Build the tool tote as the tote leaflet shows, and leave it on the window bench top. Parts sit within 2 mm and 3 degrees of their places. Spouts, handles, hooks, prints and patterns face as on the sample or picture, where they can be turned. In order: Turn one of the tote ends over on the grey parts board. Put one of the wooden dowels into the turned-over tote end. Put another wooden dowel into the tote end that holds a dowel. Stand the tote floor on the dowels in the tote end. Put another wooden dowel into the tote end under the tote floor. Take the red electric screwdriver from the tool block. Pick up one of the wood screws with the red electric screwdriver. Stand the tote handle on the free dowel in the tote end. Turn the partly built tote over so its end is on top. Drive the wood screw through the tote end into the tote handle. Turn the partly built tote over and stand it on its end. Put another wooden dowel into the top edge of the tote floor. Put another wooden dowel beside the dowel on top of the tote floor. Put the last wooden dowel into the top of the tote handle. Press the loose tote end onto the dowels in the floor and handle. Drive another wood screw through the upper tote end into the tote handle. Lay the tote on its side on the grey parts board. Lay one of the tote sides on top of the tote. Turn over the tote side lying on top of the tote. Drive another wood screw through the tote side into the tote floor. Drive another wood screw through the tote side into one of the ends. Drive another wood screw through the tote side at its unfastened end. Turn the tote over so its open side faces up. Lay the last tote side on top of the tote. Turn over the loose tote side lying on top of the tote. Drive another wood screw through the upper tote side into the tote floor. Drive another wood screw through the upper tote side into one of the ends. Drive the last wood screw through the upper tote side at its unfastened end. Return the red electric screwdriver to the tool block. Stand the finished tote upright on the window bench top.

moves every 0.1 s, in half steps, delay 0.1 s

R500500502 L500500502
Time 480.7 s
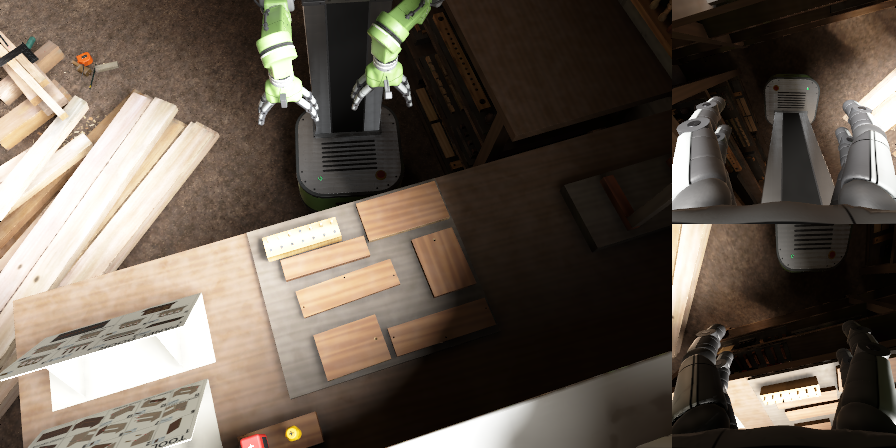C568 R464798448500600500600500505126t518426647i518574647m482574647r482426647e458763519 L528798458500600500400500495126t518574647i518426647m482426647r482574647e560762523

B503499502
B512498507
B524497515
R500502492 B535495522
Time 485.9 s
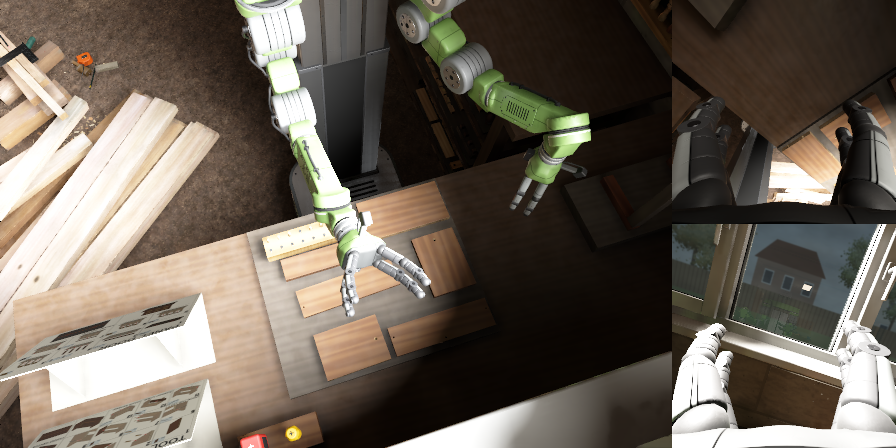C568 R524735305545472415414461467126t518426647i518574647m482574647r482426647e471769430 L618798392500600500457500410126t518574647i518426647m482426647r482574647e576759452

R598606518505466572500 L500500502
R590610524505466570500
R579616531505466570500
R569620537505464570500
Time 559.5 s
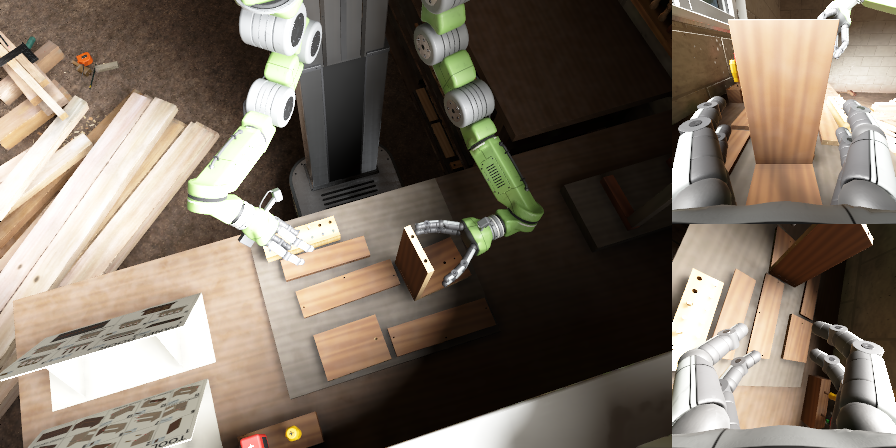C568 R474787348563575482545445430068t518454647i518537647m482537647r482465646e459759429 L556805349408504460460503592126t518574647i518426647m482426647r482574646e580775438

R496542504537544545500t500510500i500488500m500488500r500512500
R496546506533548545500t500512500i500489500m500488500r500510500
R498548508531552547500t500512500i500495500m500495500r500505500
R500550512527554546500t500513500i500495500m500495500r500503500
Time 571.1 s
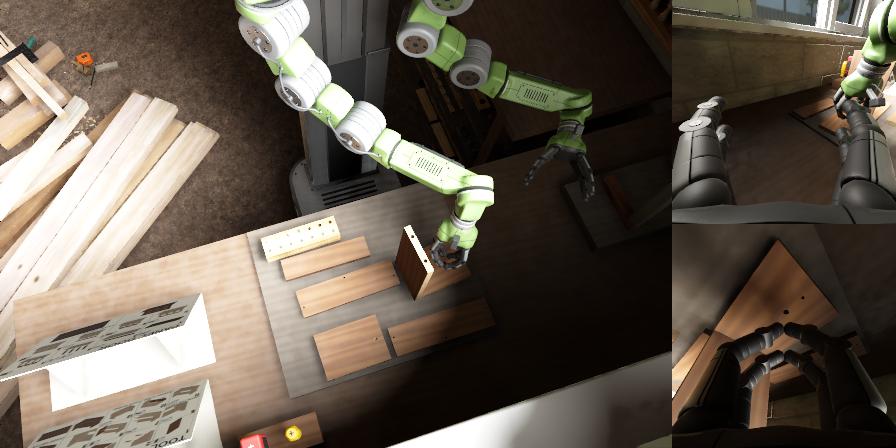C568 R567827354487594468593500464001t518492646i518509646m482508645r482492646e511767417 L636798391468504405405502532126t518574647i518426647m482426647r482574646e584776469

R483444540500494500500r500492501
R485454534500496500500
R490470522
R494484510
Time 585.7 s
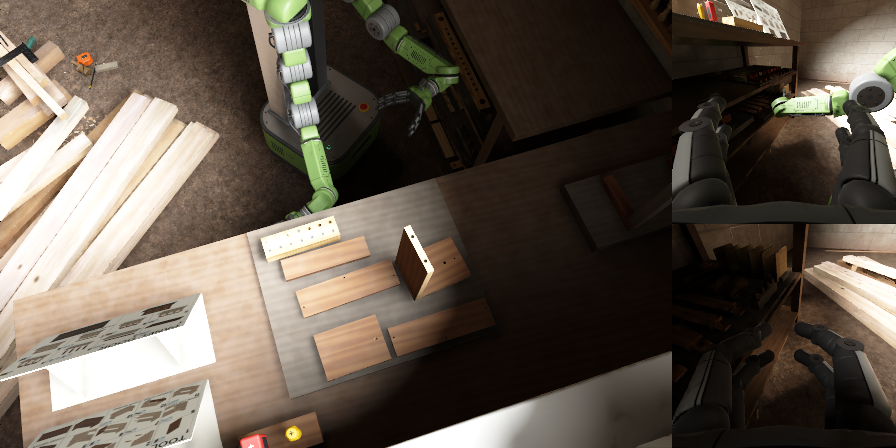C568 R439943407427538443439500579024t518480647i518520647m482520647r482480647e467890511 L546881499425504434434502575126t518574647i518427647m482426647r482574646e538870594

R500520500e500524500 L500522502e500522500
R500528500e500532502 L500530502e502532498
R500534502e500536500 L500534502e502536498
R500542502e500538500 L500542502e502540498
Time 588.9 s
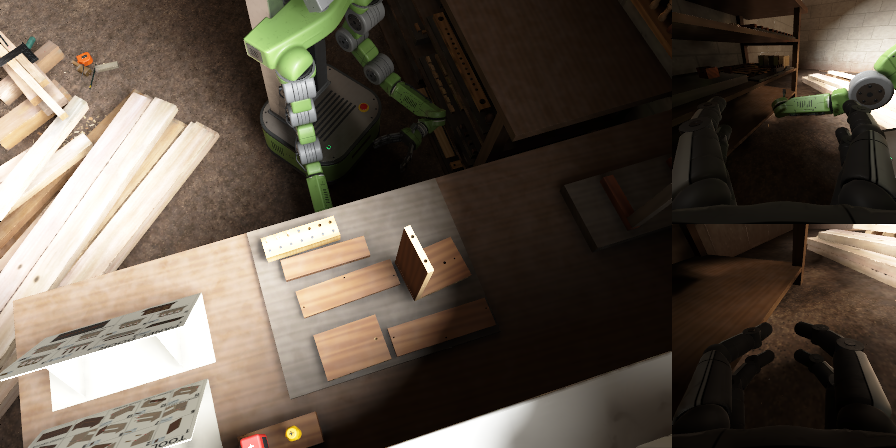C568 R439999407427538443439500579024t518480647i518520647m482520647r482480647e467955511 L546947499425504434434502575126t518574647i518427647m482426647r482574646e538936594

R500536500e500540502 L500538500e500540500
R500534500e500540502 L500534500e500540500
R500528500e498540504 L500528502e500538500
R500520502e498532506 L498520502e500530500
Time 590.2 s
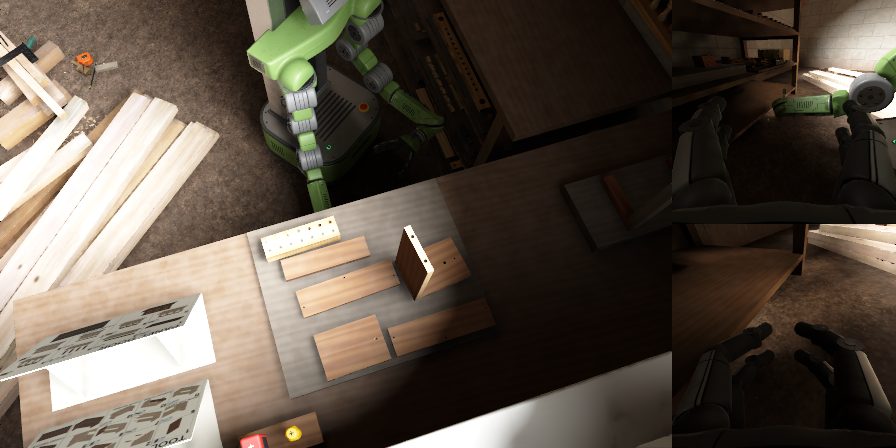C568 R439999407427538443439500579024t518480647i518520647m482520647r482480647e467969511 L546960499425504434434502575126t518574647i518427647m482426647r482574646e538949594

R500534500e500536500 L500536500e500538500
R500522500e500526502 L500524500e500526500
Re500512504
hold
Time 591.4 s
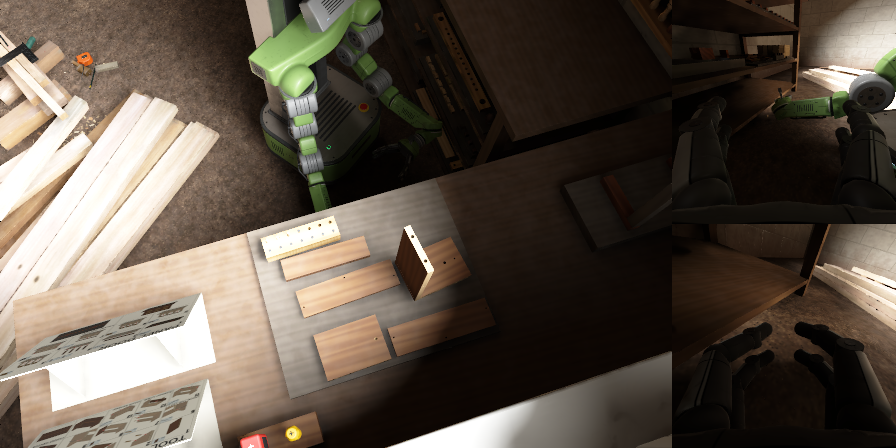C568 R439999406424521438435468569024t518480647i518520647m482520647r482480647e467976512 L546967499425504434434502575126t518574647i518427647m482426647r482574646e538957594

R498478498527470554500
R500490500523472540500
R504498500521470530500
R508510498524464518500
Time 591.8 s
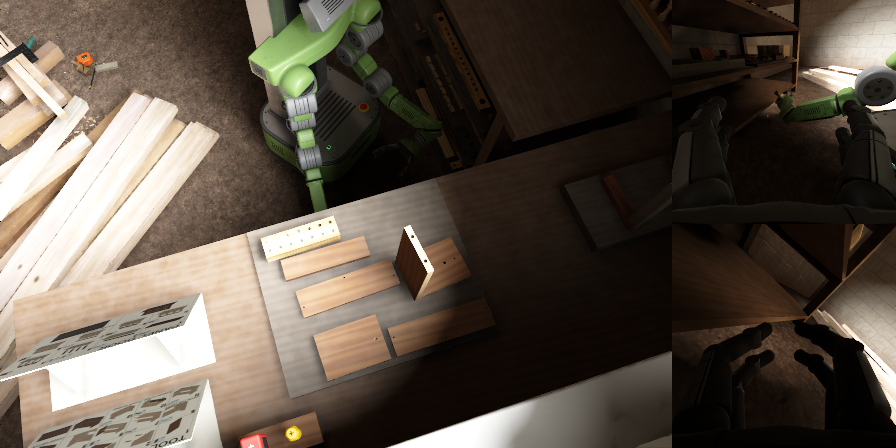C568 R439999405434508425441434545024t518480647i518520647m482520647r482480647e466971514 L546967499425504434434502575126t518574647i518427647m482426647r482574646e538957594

R518524498522462502500
R530536499512464482500e490470516 Le500502500
R538542497503470462500
R544542495495478448500
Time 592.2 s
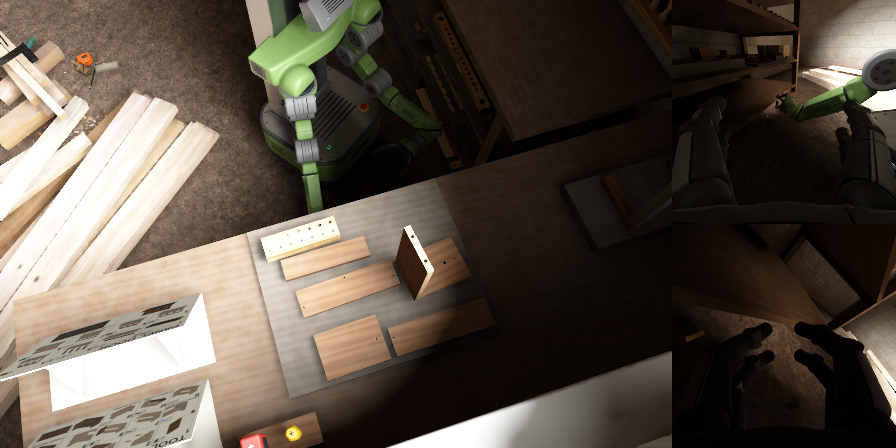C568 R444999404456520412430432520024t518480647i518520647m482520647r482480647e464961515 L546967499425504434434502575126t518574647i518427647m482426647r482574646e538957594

R546536493489486444500
R546530493485492448500
R542522493485496454500e502520496
R540518493485498460500e504510486
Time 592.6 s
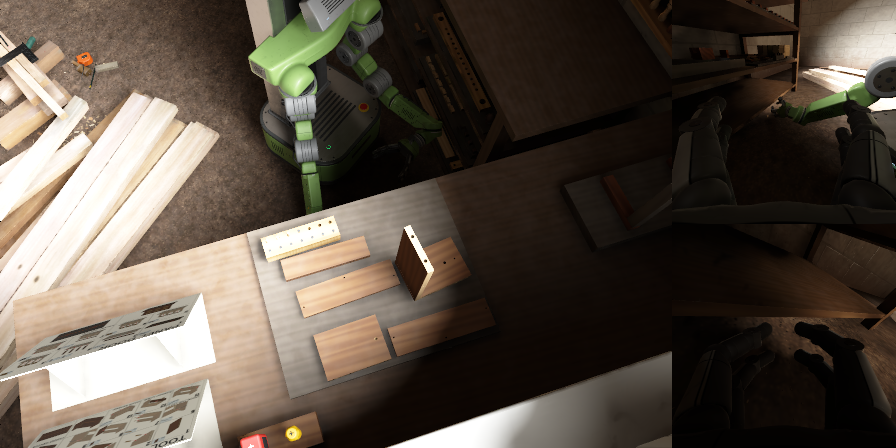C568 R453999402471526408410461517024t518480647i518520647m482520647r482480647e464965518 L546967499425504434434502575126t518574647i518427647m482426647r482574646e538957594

R536514493485500464500e506506480
R534514493487500466500e506510482 Le500494500
R530510495488500472500
R522506496492500480500
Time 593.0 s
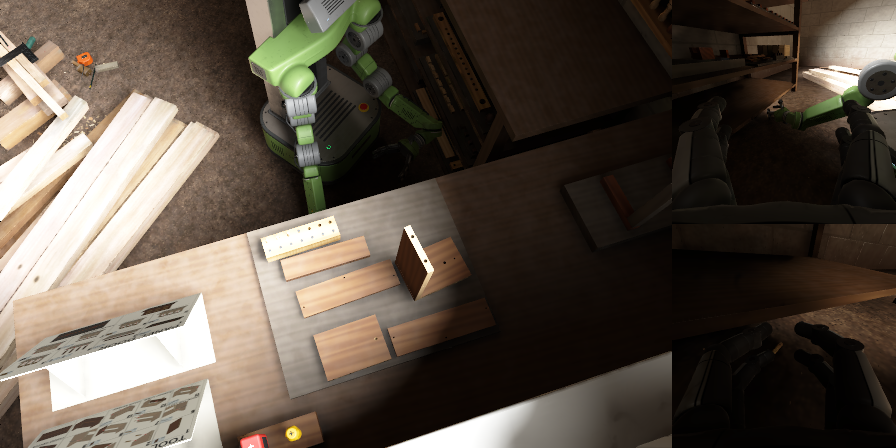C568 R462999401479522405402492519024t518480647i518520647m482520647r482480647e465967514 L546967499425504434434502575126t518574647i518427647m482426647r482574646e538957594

R514504498494498486500
R506502498
hold
R500498500
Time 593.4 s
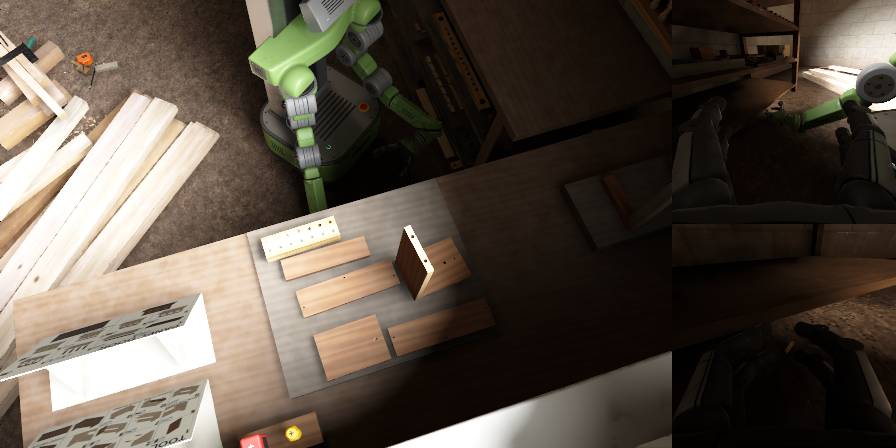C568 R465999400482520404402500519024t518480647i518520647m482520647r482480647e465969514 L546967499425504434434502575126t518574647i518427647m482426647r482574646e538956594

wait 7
R500498498
hold
hold
hold
hold
R500504500 L498502502
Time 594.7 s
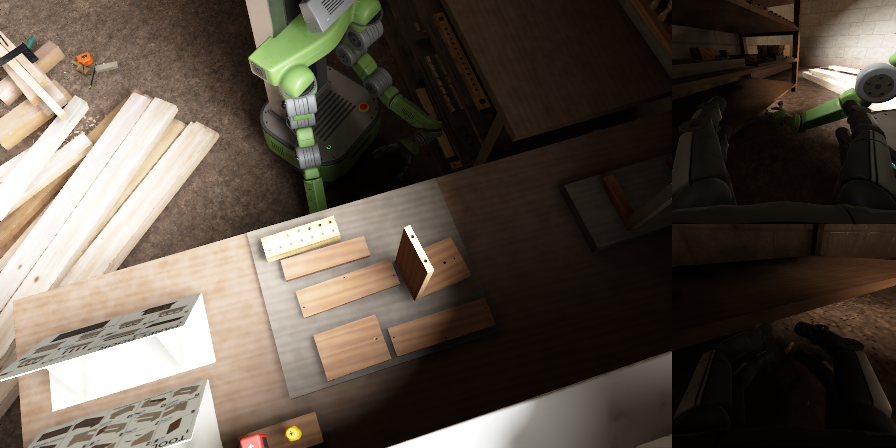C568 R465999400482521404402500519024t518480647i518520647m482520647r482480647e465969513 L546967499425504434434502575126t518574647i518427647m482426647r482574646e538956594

R500510500e502506494 L498510502e500514500
R500512500e502510496 L500514500e500518500
hold
hold
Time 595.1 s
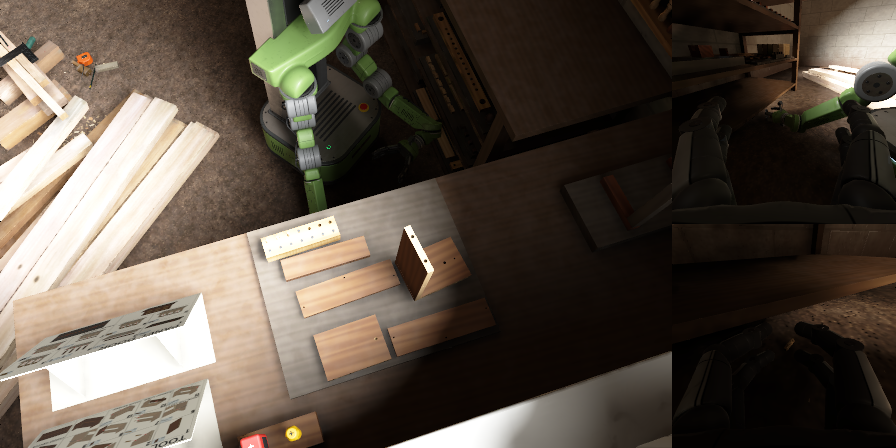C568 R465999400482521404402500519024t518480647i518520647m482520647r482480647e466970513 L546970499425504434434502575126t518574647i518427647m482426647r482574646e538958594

hold
hold
R500500500
R500502498500502500500
R500504494500504500500
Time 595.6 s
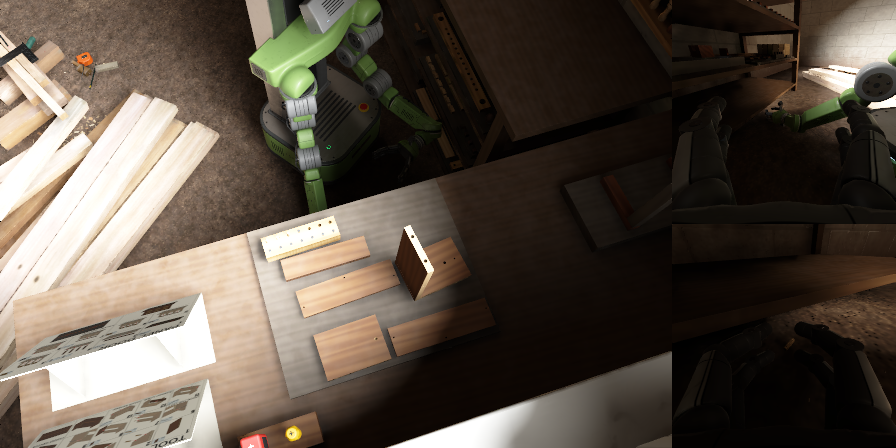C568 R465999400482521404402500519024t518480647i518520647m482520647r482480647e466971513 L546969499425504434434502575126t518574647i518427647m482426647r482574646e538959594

R500504492500504500500
R500504490500504500500
R500504490500506500500
R502506490
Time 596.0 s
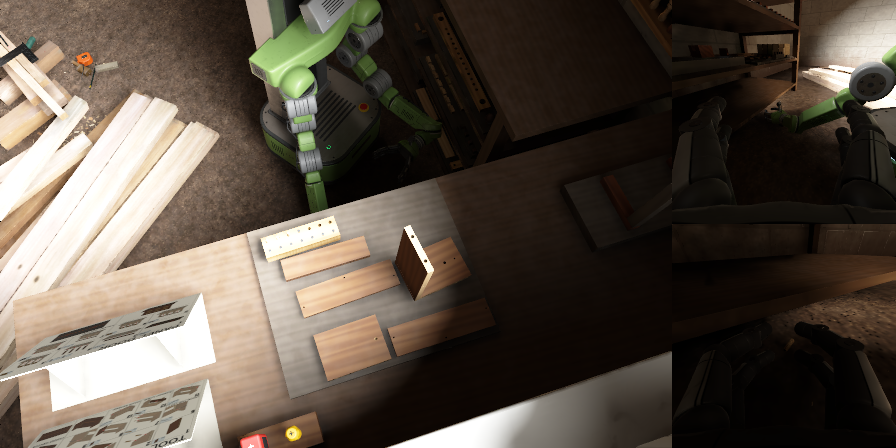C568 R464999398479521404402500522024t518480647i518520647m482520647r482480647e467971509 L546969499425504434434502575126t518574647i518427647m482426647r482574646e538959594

R502506490500504500500e506504484
R500506490500506500500e506504486
R500506492
R500504492500504500500
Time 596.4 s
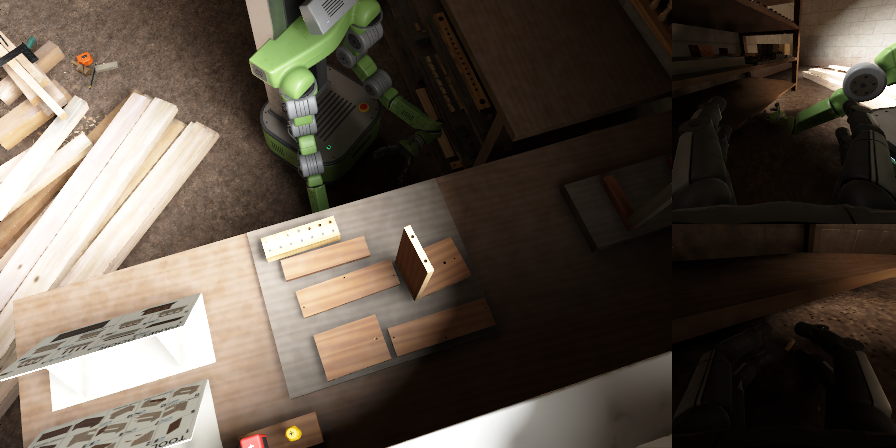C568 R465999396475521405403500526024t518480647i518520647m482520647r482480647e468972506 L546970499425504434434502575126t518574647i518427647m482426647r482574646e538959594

R500504490500504500500
R500506490500506500500
R502506490500506500500
R502504490
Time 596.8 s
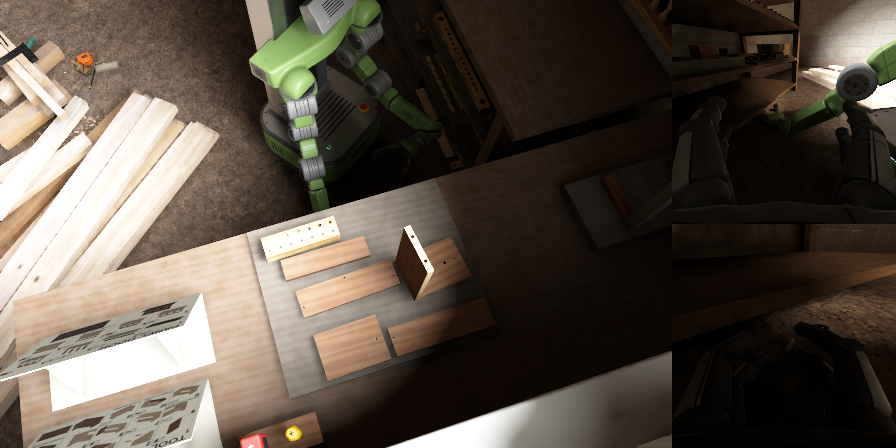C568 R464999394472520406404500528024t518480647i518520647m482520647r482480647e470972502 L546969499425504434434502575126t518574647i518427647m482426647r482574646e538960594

R500504490500504500500
R500504492500506500500
R500504492
R500502494502502500500
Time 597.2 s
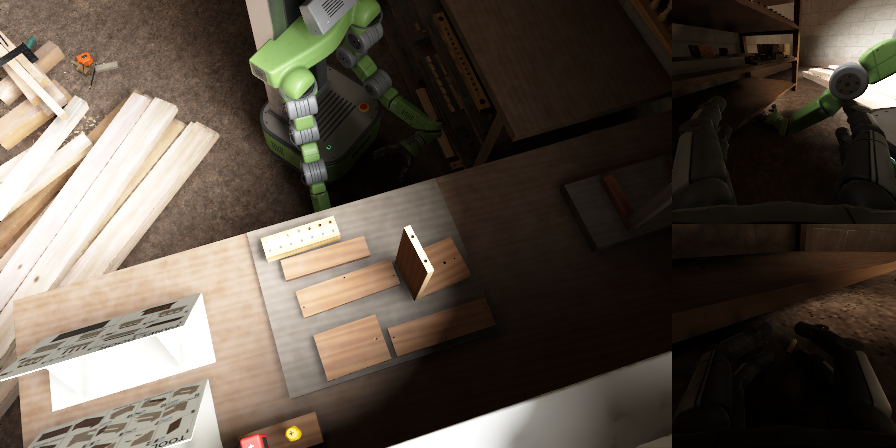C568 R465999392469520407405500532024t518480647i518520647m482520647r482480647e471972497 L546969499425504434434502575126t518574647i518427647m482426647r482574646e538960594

hold
hold
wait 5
R498498498
R496498496
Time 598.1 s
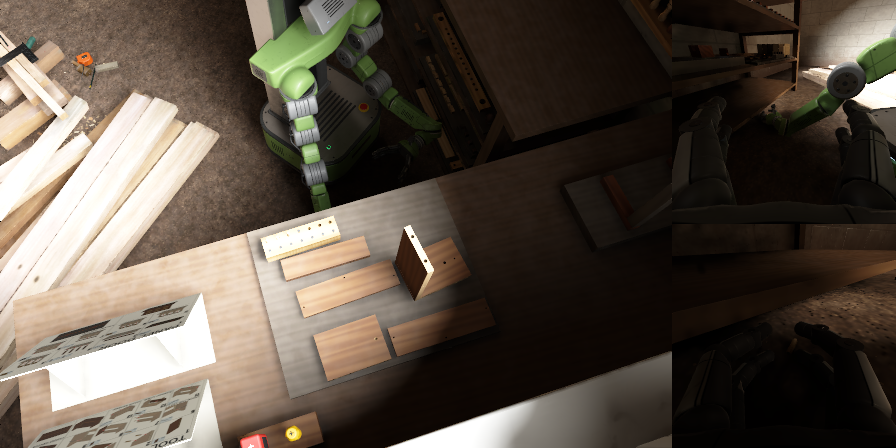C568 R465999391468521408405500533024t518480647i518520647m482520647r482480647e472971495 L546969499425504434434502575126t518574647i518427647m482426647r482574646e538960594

R494498492
R492500492
R490500490
R488500490498500500500
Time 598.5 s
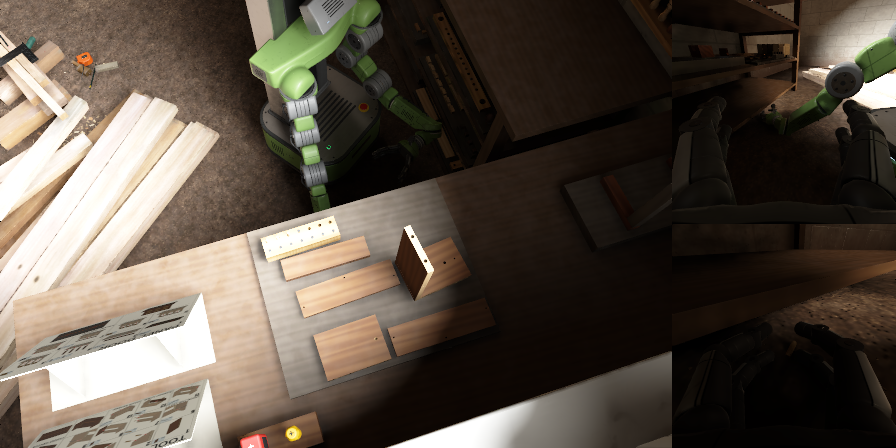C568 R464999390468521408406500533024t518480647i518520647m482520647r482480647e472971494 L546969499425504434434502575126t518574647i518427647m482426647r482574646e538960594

R490498490
R492500494
Re498504500
R498500498 Le500492500
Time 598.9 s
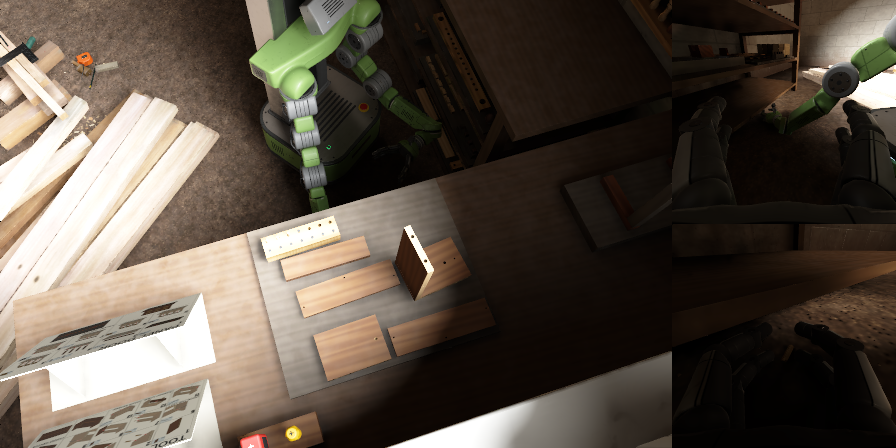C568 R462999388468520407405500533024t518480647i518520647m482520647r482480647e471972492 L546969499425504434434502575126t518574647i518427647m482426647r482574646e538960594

hold
hold
hold
Rt500504500i500497500m500498500r500503500
Rt500506500i500495500m500495500r500505500
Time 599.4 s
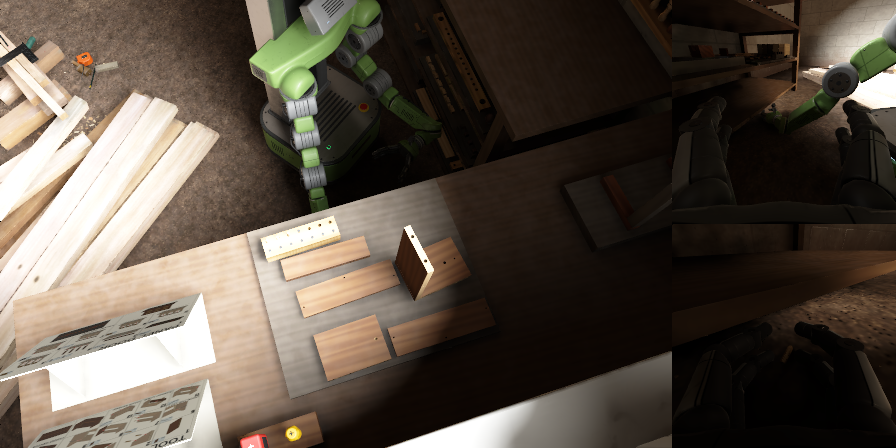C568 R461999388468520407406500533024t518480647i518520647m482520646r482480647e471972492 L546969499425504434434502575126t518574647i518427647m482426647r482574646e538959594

Rr500506500
Rt500506500i500495500m500495500r500506500
Rt500506500i500495500m500495500r500506500
Rt500506500i500495500m500495500r500507499
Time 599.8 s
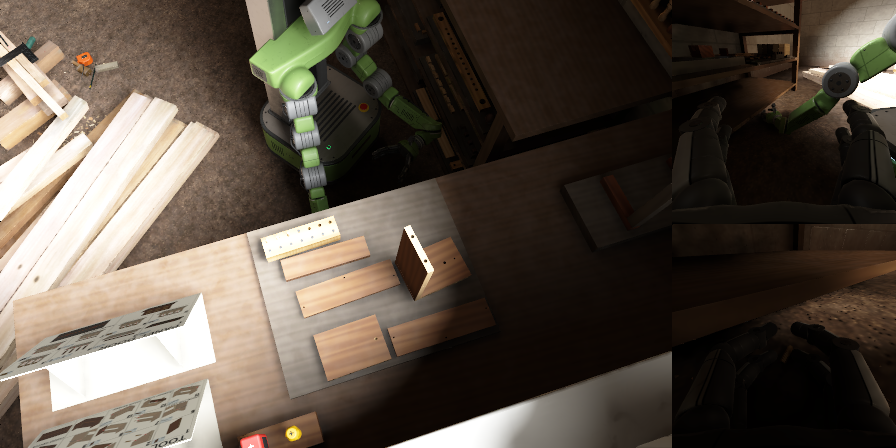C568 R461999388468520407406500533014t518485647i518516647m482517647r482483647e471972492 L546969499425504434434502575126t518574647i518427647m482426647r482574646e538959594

Rt500506500i500495500m500494500r500507499
Rt500506500i500495500m500494500r500507499
Ri500495500m500493500r500506500
Ri500495500m500496499r500503500
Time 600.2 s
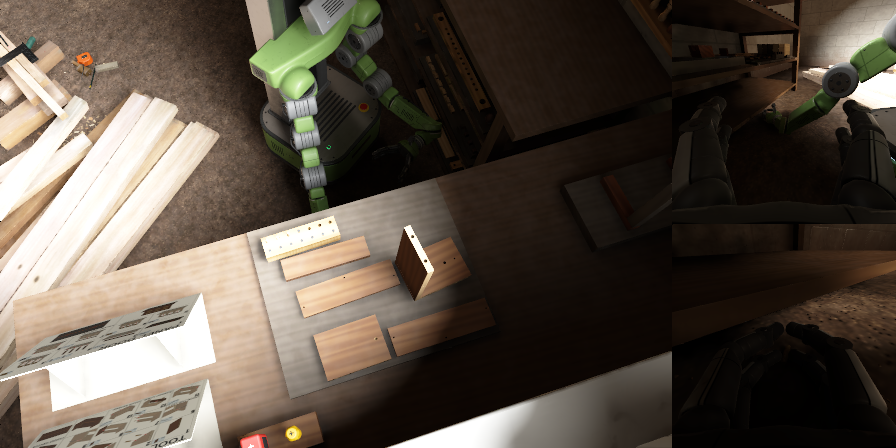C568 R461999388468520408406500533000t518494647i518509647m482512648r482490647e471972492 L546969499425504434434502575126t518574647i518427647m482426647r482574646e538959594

Rt500502498i500496498m500494497r500504498
hold
hold
Rm500495498r500504498
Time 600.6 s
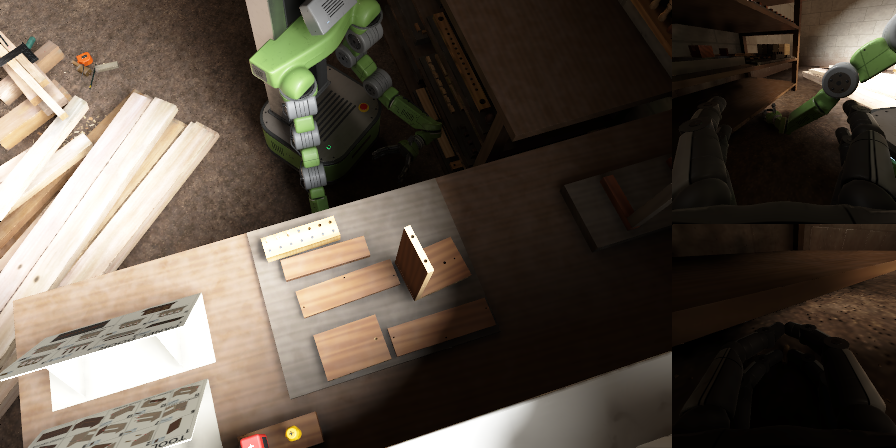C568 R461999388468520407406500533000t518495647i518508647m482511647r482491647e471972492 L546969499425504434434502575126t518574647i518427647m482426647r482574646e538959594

R500498502500502500500
R496498506500504500500e500502510
R492498512500508498500e498508520
R486498518500512498500e498510526
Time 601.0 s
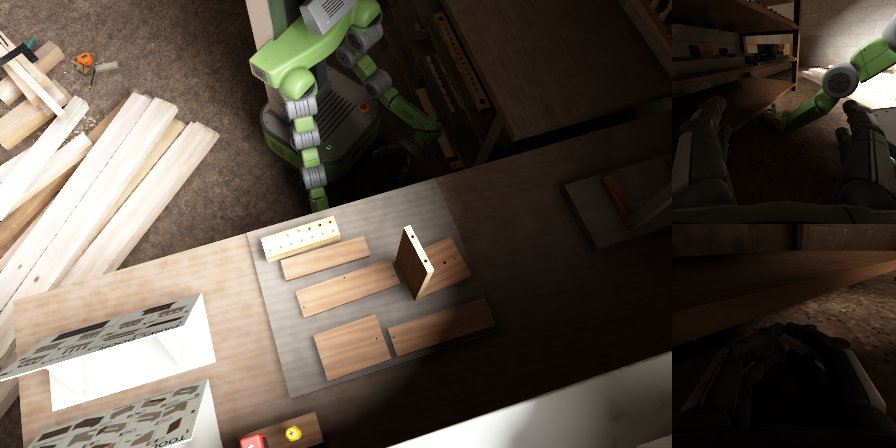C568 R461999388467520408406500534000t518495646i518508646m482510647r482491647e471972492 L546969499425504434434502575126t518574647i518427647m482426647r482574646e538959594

R482498524500514500500
R478498526500516500500
R478498528500516500500
R478498528500518500500
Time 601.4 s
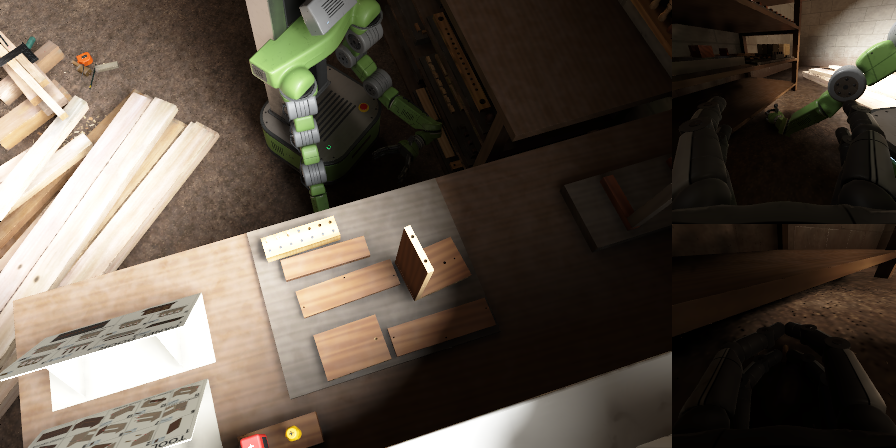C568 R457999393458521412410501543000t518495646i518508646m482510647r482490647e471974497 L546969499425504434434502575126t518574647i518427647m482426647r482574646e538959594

R478498528500518500500
R476498528500518500500
R476498528500518500500
R478498528500518502500
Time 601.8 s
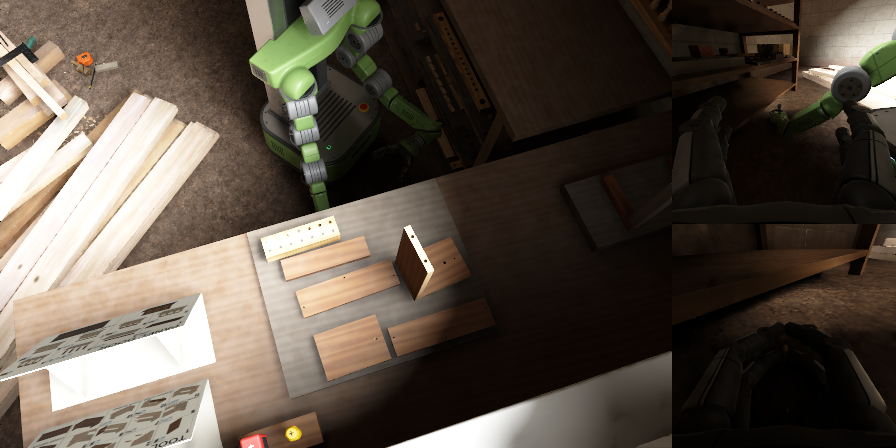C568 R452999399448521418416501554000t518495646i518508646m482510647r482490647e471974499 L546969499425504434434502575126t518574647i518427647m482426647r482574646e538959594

R478498528500518502500
R478498526500516500500
R478498526500516500500
R478498528500518500500
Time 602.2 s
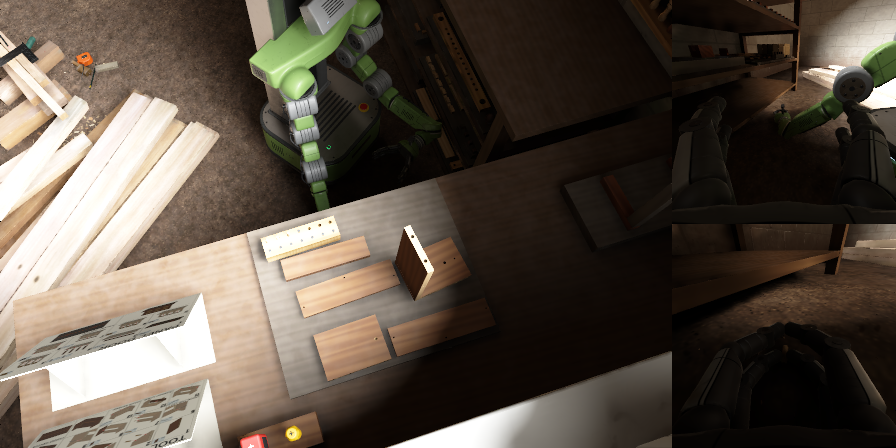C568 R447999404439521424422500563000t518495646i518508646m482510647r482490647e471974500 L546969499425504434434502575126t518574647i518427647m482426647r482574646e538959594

R478498528500518500500
R476498526500518500500
R476498526500518500500
R478498526500516500500
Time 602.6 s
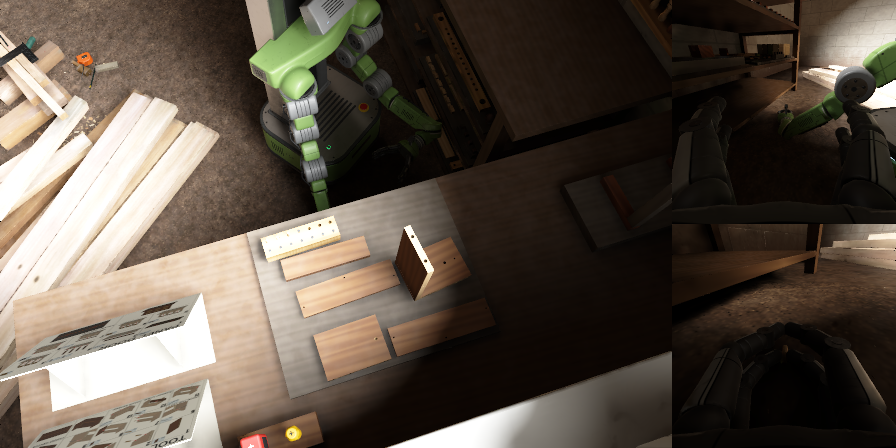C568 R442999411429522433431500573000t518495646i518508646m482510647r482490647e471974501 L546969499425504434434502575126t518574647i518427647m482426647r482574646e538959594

R482498522500514500500
R486500516498512500500
R492500510
R496500506500504502500
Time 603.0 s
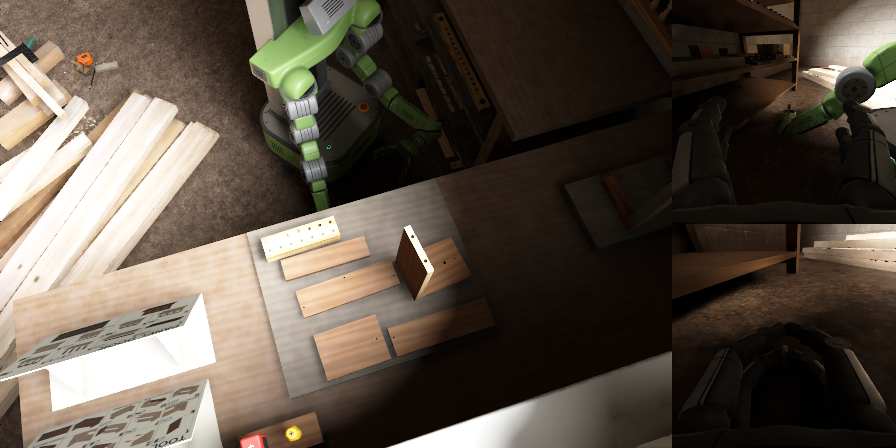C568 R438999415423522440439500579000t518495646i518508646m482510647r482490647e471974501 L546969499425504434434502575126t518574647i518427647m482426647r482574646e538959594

hold
hold
hold
hold
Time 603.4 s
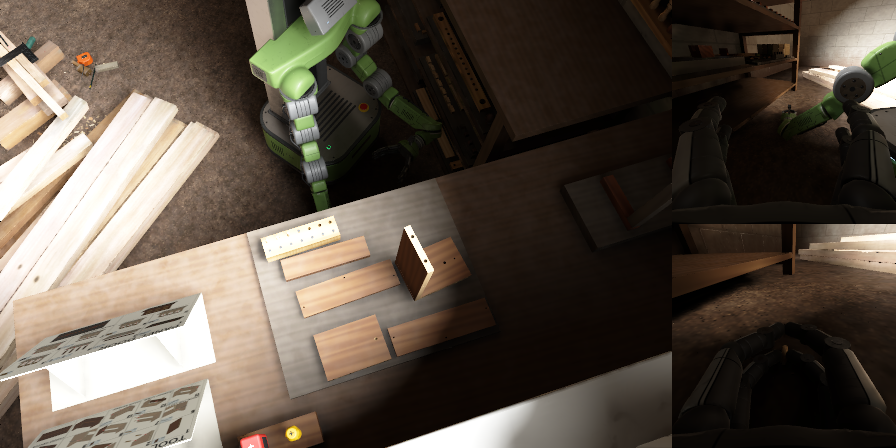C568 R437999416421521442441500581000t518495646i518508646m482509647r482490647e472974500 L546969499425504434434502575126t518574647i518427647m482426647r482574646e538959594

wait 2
Ri500498499m500498499r500504499
Rt500495500i500504500m500503499r500498499
Rt500487501i500511501m500510500r500491500
Rt500483500i500514500m500513500r500488499
R500498500t500487500i500512500m500513501r500487500
R502494500500500498500m500512501r500489501
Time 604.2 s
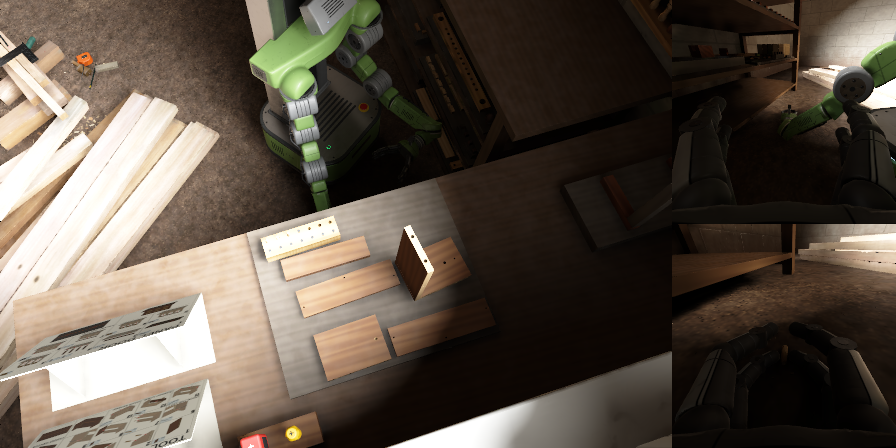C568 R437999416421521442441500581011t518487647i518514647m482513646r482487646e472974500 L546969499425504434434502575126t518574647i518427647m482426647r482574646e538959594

R502486500m500509500r500491500
R500476500496504496500m500505500r500496500
R500464500488514486500m500499500r500501500
R502456502480524474500m500497500r500503500
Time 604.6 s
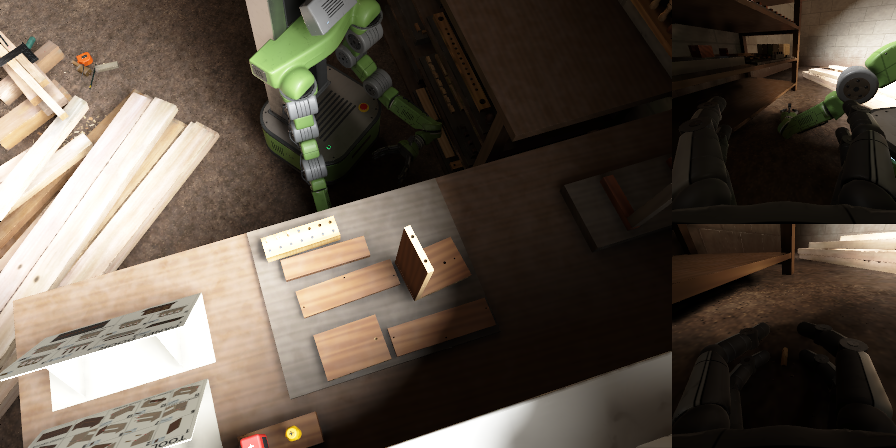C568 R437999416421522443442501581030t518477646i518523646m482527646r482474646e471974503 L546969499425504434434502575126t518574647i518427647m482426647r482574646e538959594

R502456504471536463500
R502460504463546457500m500498500r500502500
R504466502459552453500
R504472502459554453500
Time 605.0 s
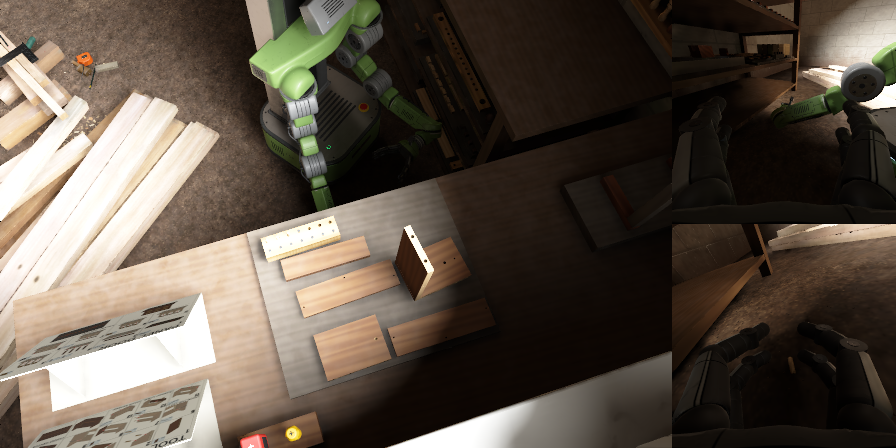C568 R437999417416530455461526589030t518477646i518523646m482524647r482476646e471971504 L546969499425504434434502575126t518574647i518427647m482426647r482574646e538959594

R502476502459556455500
R502480500457558457500
R502488500457558457500
R502492498459560457500
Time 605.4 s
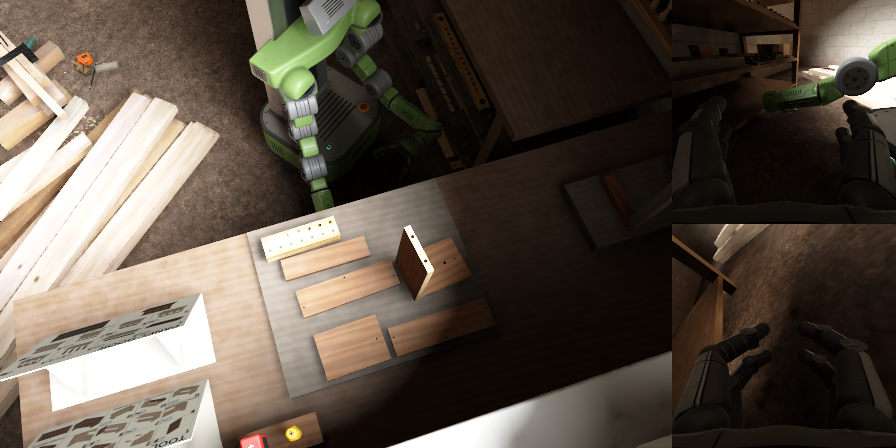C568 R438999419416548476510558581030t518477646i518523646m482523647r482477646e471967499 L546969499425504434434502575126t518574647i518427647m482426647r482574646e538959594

R502498498461560459500
R502502498461562461500
R502504498463562461500
R502508498465562461500
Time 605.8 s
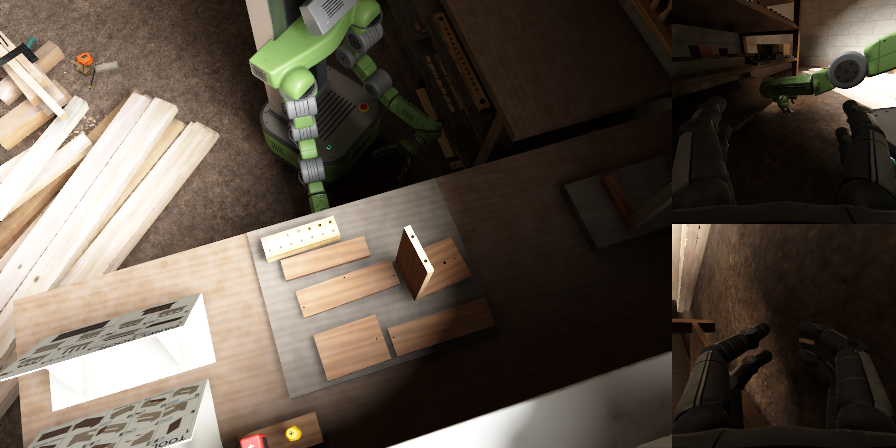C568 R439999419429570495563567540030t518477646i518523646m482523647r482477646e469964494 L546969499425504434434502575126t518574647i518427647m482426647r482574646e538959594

R502512498467564463500
R500514498467566463500
R500516498469566461500
R500518500473566462500
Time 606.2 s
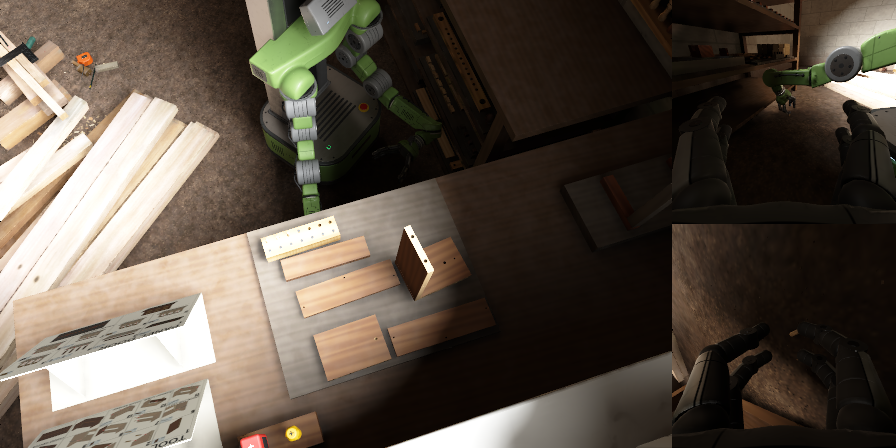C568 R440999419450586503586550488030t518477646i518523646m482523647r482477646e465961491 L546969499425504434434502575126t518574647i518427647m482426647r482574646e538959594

R500520500477568462500
R498520500479568462500
R498518500481564464500
R496516502485560466500
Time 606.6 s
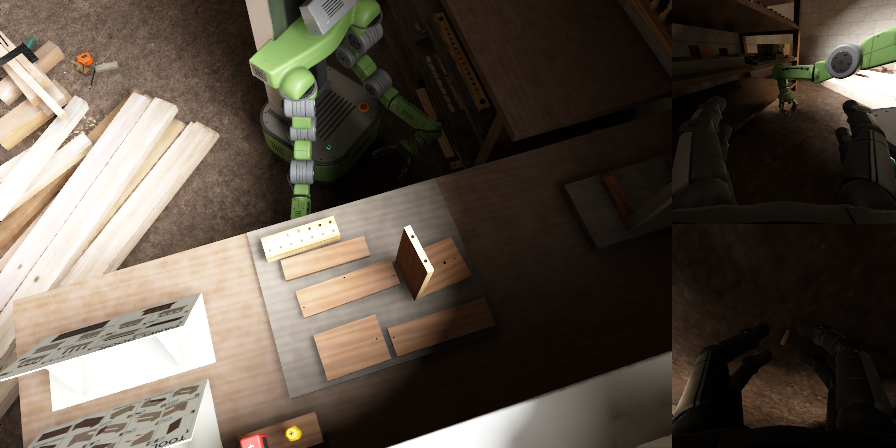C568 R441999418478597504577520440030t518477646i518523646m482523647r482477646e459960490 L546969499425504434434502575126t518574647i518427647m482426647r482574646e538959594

R498512500490546472500
R498508500494530480500
R498502500498514490500
hold
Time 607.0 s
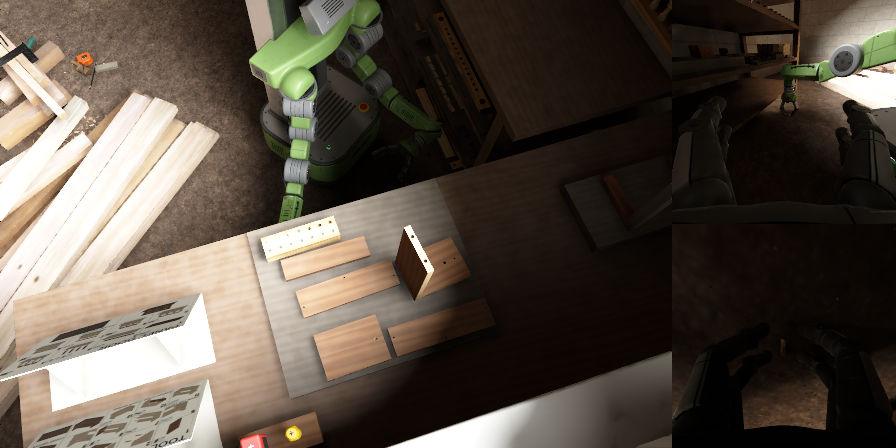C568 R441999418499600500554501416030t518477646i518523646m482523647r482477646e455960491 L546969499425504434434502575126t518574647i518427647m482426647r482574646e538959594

R500498500
hold
hold
Rt500493502i500507502m500507502r500493502
Rt500476505i500524505m500523505r500476505
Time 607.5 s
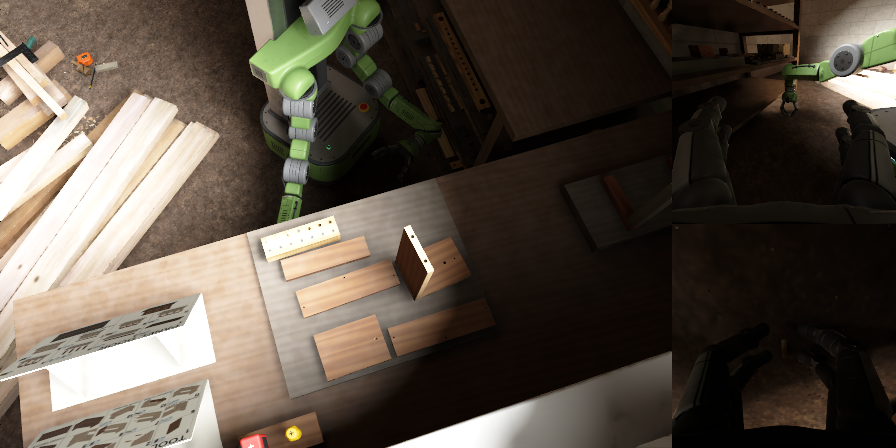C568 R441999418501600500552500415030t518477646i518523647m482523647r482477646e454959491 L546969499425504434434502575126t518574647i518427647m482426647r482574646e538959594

Rt500462503i500540502m500540502r500460502
Rt500458498i500543498m500543498r500457498
hold
hold
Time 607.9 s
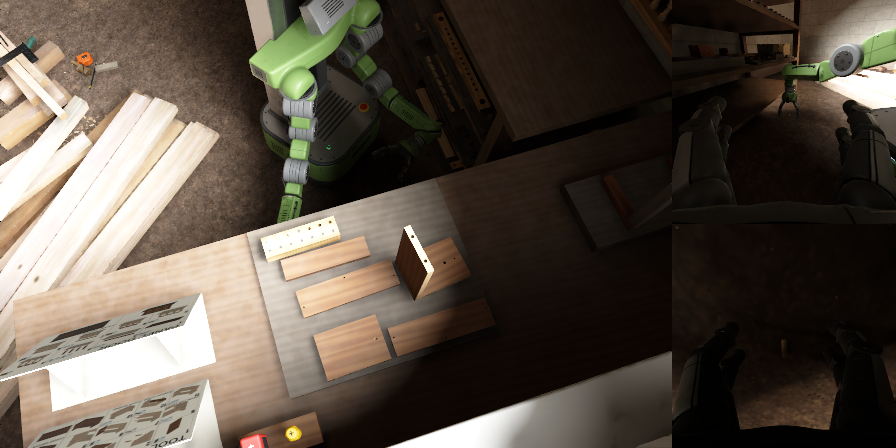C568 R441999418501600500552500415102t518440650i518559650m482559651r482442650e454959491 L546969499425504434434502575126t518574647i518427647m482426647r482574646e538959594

Rm500505498
Ri500502499r500498499
Rt500499499
Rt500506500i500497500m500497500r500503500
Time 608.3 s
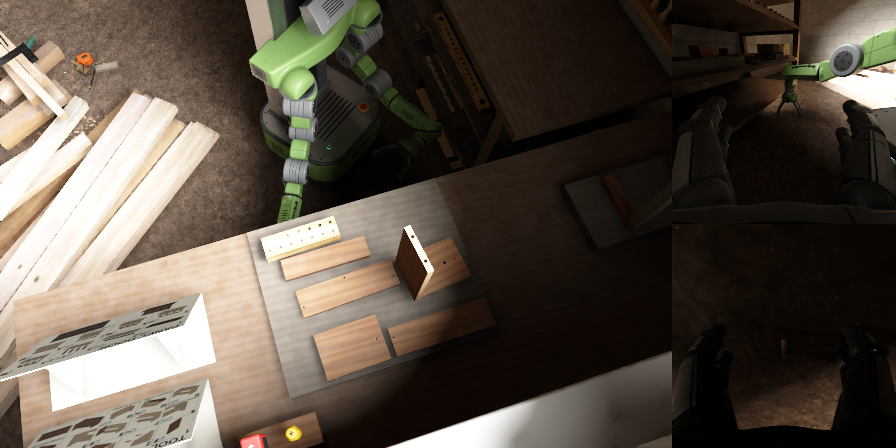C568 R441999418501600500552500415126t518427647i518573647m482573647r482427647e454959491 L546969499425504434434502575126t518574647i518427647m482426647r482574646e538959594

Rt500512500i500491500m500491500r500509500
Rt500512500i500489500m500488500r500512500
Rt500509499i500490499m500489499r500511499
Rt500506499i500490499m500490499r500511499
